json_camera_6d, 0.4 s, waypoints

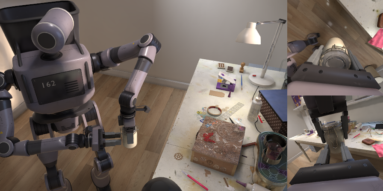R -119 203 1177, 98 -3 18, 16 59 -79, 36. L -67 186 1174, 1 81 58, 15 58 -80, 72. Camera 995, 0 -81 -59
{"right": {"position": [-0.119, 0.203, 1.177], "rotation": [0.078, -0.808, -0.584, 0.160, 0.588, -0.793], "gripper": 0.036}, "left": {"position": [-0.067, 0.186, 1.174], "rotation": [0.988, -0.094, 0.123, 0.155, 0.575, -0.803], "gripper": 0.072}}

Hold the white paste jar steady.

{"right": {"position": [-0.112, 0.203, 1.178], "rotation": [0.078, -0.808, -0.583, 0.160, 0.588, -0.793], "gripper": 0.033}, "left": {"position": [-0.067, 0.185, 1.173], "rotation": [0.988, -0.094, 0.123, 0.155, 0.575, -0.803], "gripper": 0.062}}
